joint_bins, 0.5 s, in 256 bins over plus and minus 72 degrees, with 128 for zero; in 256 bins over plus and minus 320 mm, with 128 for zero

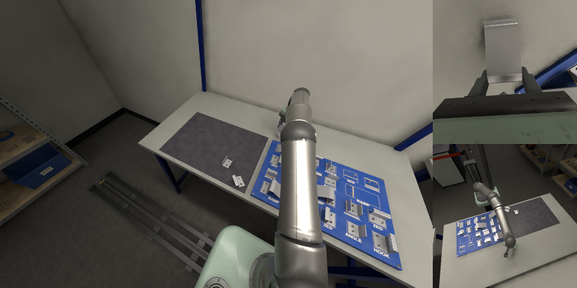R joints -20 66 -30 44 28 76 38, 741 127 50, 0 1 -100, -61 -79 -1, 57. Torso joints 506. Base. Camera 1 187 660, 56 30 -77, 47 -88 0

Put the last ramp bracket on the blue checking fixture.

126 102 117 167 130 121 128 106 128 128 128 128
